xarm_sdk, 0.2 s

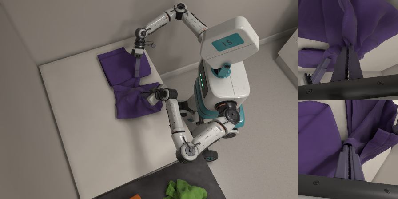R 503 -153 848, 12 75 -64, 10 64 76, 2. L 471 13 901, 47 -44 -77, 69 72 0, 3. Base. Camera 560 737 2243, -8 -45 -89, -100 6 6
right.set_servo_cartesian([503.2, -153.1, 847.8, 130.1, 0.3, 170.9])
right.set_gripper_position(12)
left.set_servo_cartesian([470.6, 12.9, 901.1, 179.8, 40.0, 136.3])
left.set_gripper_position(23)
base.move(0.0, 0.0, 0.0)

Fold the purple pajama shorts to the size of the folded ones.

right.set_servo_cartesian([503.3, -159.0, 846.8, 130.2, 0.3, 170.8])
right.set_gripper_position(0)
left.set_servo_cartesian([470.5, 12.8, 901.2, 179.8, 40.1, 136.2])
left.set_gripper_position(12)
